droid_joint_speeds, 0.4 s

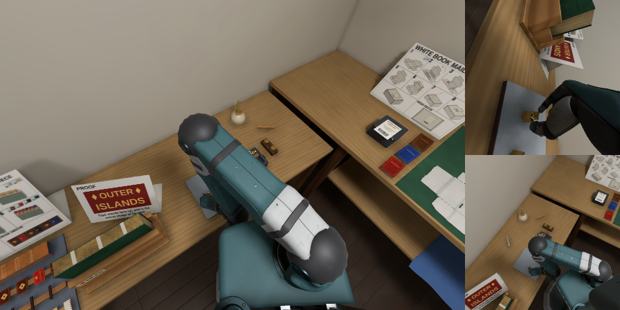R joints -45 69 138 -79 -45, 332 253 52, 57 -3 -82, 18 98 9, 12, tips 15 27 124, 15 64 125, 7 43 73. Torso joints 785. Base. Head -2 58. Camera 9 171 923, 53 -2 -85, -3 -100 0

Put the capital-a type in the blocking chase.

[0.20, 0.00, 0.02, 0.00, 1.83, 0.87, 0.000, 0.004, 0.000, 0.001, 0.003, 0.000, 0.000, 0.000, 0.005, 0.000, 0.000, 0.000, 0.000, 0.00, 0.00]
